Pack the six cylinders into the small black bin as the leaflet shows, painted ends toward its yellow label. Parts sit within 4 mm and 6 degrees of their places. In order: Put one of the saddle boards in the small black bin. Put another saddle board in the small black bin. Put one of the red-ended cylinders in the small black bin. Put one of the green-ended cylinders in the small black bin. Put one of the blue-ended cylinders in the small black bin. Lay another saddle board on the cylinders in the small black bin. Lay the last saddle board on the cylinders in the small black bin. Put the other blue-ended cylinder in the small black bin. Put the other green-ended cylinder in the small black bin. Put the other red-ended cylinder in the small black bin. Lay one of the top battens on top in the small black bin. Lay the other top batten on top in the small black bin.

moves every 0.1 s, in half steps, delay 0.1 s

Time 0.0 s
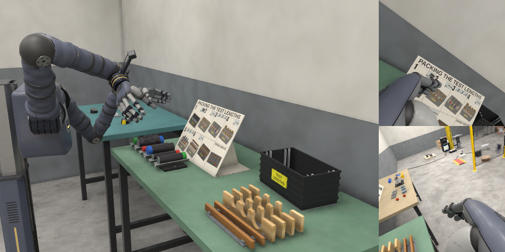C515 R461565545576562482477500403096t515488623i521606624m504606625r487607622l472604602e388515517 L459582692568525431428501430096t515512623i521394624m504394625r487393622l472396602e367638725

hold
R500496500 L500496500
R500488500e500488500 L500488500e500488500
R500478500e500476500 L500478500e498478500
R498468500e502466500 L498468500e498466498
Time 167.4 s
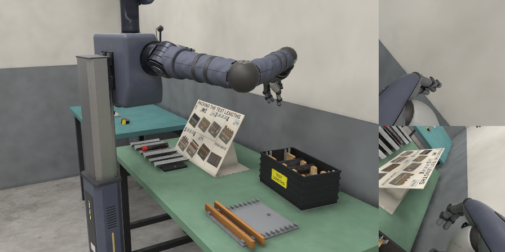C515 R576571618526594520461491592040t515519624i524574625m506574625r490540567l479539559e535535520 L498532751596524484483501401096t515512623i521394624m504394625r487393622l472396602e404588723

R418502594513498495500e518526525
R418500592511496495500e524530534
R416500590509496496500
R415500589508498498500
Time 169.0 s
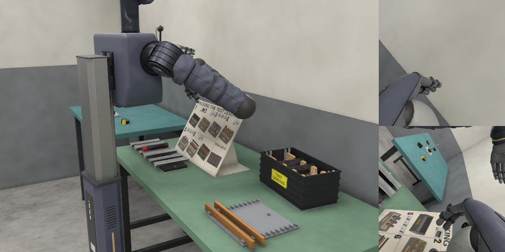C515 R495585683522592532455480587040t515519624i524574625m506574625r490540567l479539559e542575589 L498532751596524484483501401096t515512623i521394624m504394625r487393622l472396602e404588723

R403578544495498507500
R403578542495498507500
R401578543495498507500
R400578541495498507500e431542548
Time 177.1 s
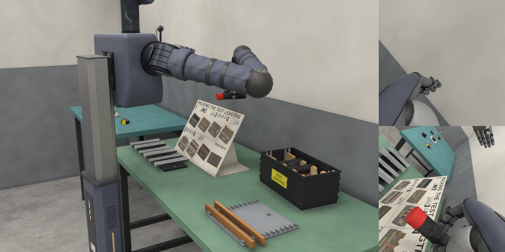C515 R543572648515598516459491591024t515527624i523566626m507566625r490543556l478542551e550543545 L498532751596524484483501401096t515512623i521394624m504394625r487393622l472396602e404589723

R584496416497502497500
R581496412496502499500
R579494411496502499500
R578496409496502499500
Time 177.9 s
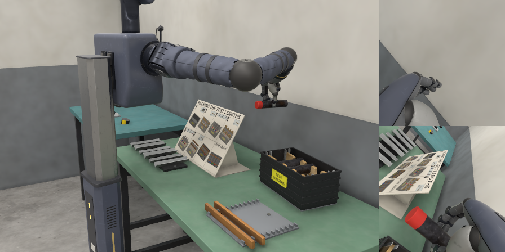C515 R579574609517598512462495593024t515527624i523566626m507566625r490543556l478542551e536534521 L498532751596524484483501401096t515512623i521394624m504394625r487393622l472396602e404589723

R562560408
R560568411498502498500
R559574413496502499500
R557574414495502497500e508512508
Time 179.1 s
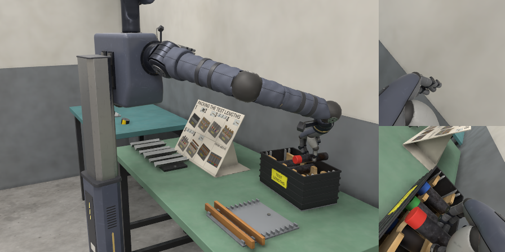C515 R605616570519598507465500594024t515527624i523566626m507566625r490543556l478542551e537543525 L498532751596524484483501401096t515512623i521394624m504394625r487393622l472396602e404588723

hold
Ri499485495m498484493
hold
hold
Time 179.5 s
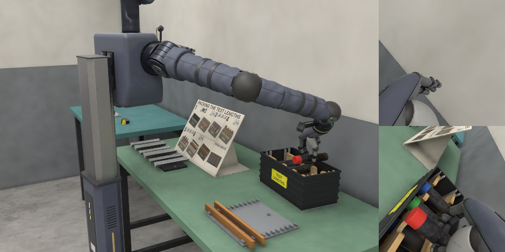C515 R605616570519598507465500594024t515527624i524566626m506566625r490543556l478542551e537543525 L498532751596524484483501401096t515512623i521394624m504394625r487393622l472396602e404588723

R494492501
R494490501
hold
hold
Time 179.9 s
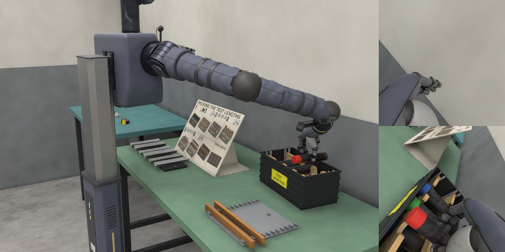C515 R605616571519598507465500594024t515527624i525566626m506566625r490543556l478542551e537543524 L498532751596524484483501401096t515512623i521394624m504394625r487393622l472396602e404588723

hold
R499500504501502496500
R499506506
R497518503501502496500
R496530501
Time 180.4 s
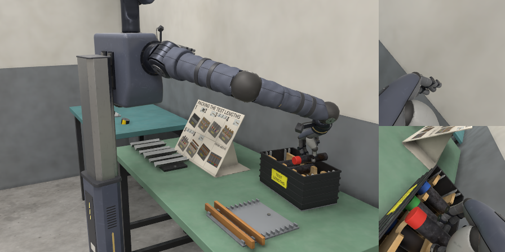C515 R605617571521598507465500594024t515527624i525566626m506566625r490543556l478542551e537543524 L498532751596524484483501401096t515512623i521394624m504394625r487393622l472396602e404588723

R496542501
R498546500
R498544500
R498536500
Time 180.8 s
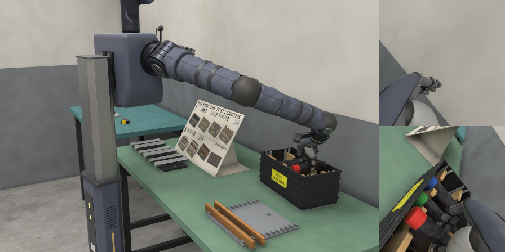C515 R605626571522597508466500594024t515527624i525566626m506566625r490543556l478542551e538547526 L498532751596524484483501401096t515512623i521394624m504394625r487393622l472396602e404588723

R498522500
R498508500
R496500501
hold
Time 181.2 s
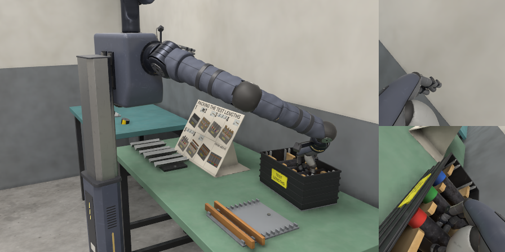C515 R605633571522597508466500594024t515527624i525566626m506566625r490543556l478542551e538551529 L498532751596524484483501401096t515512623i521394624m504394625r487393622l472396602e404588723

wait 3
R498496498
hold
hold
R498500500t502524492i498489497m500488495
R500498500t501508498i499496499m500496498
Rt500499500i500501500m500501500
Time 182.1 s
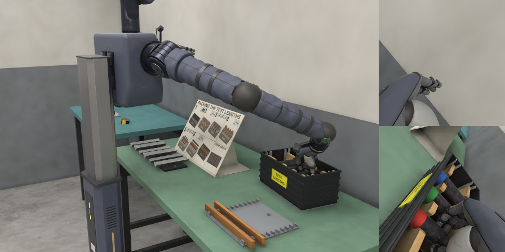C515 R605633571522597508466500594024t515527624i524566626m506567625r490543556l478542551e538552529 L498532751596524484483501401096t515512623i521394624m504394625r487393622l472396602e404588723

Rt500498500i500502500m500502500
Rt500497500i500503500m500503500
Rt500497500i500504500m500504500
Rt500495500i500505500m500505500r500498504l501499504
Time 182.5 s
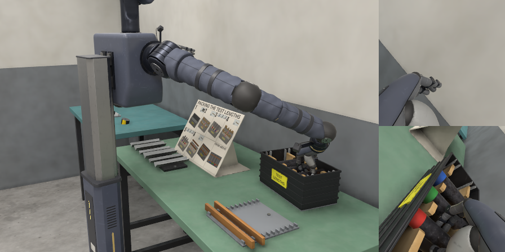C515 R605633571522597508466500594029t515524624i525568626m506569626r490543556l478542551e538552529 L498532751596524484483501401096t515512623i521394624m504394625r487393622l472396602e404588723

R498500500m500503500l500499503
R498498500t500498500i499502500r500498507l501498506
R498488500r500500504l500499503
R498474500r500500504
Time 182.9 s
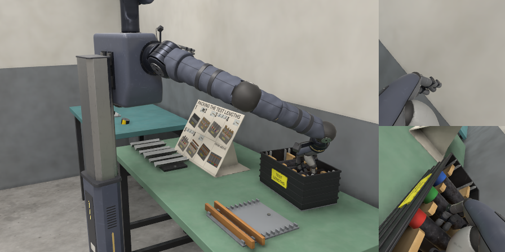C515 R605633571522597507466500594038t515520624i524573626m506573625r490541561l478540555e538551528 L498532751596524484483501401096t515512623i521394624m504394625r487393622l472396602e404588723

R500448500l500500502
R500428502t500504500i500494500m500496500r500499503l501500503
R498428511500504498500t500505500m500495500
R494444520502506498500i500494500m500495500
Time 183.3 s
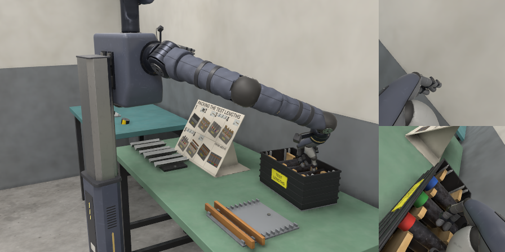C515 R605623571522597507466501594036t515521624i524572626m506572626r490541564l478539558e537546525 L498532751596524484483501401096t515512623i521394624m504394625r487393622l472396602e404588723

R495468522502508498500t500504500m500496500
R498486517t500501500i500498500m500499500
R498498511500504500500t501508498i500495498m500496498r500500499l500500499
R499500504500502500500t500501500i500499500m500499500r500500501l500499500
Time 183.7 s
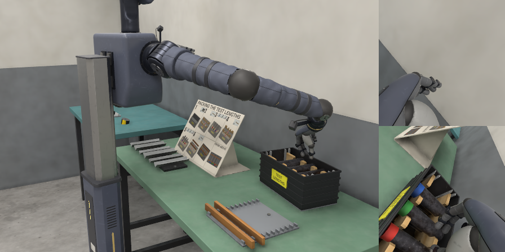C515 R604615576524597506471501596025t515526624i524566626m506567625r490540566l479539559e535541522 L497532751596524484483501401096t515512623i521394624m504394625r487393622l472396602e404588723

Rt500506499i500497499m500496499r500500499l500500499
Rt500508498i499496499m500495499r500500497l501500497
Rt500499500i500502500m500501500r500500501l501500501
Rt500496501r500500502
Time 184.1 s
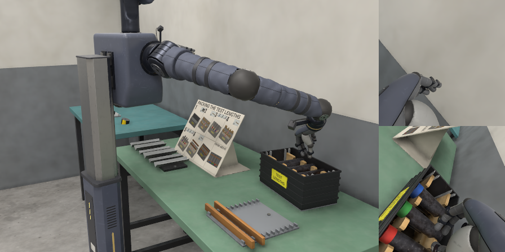C515 R604615576524597506471501596015t515532623i523562625m506563624r490540565l478539558e535541522 L498532751596524484483501401096t515512623i521394624m504394625r487393622l472396602e404588723

R502500500r500500502l500500502
hold
R502500500
hold
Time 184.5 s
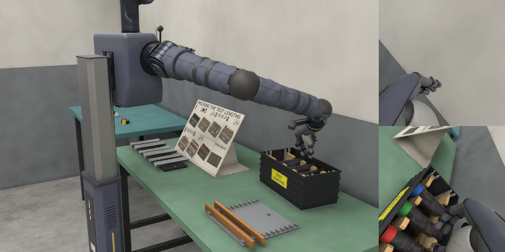C515 R604615576524597506471501596022t515528624i524566625m506566625r490540566l479539559e535541522 L498532751596524484483501401096t515512623i521394624m504394625r487393622l472396602e404588723

hold
B500500499
B500500493
B500500480
R499500496 L502500498 B500500465
B500500452
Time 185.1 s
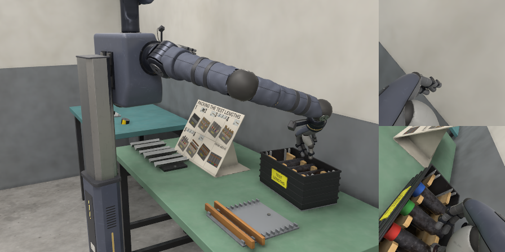C515 R603615572524597506474501596022t515528624i524566625m506566625r490540566l479539559e533541519 L501532749595524481481501402096t515512623i521394624m504394625r487393622l472396602e407588724

L503498495 B500500442
R499500496 B500500434
B500500428
R498500498 L500500500 B500500426
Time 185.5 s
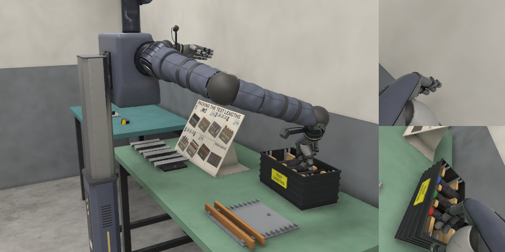C515 R594615543525597502490501599022t515528624i524566625m506566625r490540566l479539559e516541503 L523532735591524466465501406096t515512623i521394624m504394625r487393622l472396602e426588726

B500500426
B500500430
B500500436
B500500445
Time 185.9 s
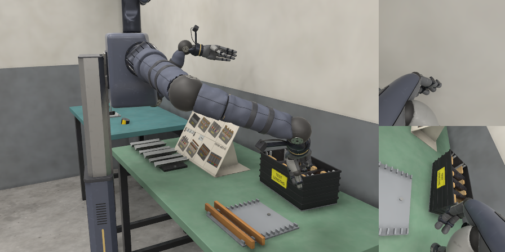C515 R575615508525597496512501599022t515528624i524566625m506566625r490540566l479539559e490541486 L548532711581524447445501416096t515512623i521394624m504394625r487393622l472396602e451588723

R500498502 B500500456
R501498504 B500500469
L497500505 B500500484
R503500505 L497500507
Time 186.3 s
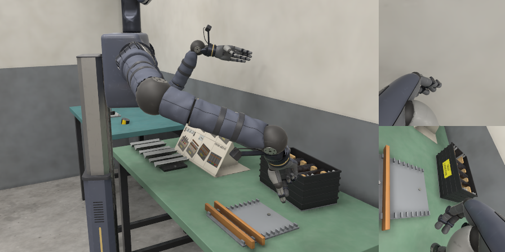C515 R559615489524597493526501597022t515528624i524566625m506566625r490540566l479539559e472541479 L560532694573524436434501425096t515512623i521394624m504394625r487393622l472396602e466588719

hold
hold
hold
hold
